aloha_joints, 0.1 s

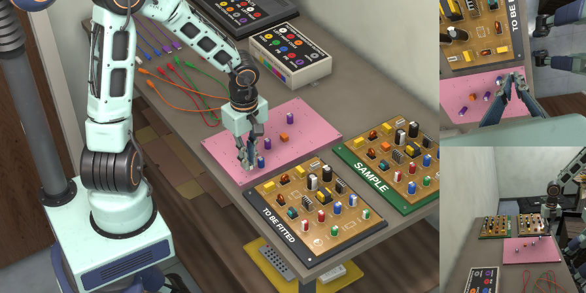R joints -53 21 -46 131 26 36 68, 372 70 58, 0 0 -100, -99 -17 0, 9. Torso joints 363. Camera -176 -1094 1312, 28 68 -68, 89 -44 -7
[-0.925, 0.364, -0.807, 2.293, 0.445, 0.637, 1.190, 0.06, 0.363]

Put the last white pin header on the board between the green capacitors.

[-0.730, 0.353, -0.754, 2.231, 0.384, 0.682, 0.836, 0.05, 0.363]
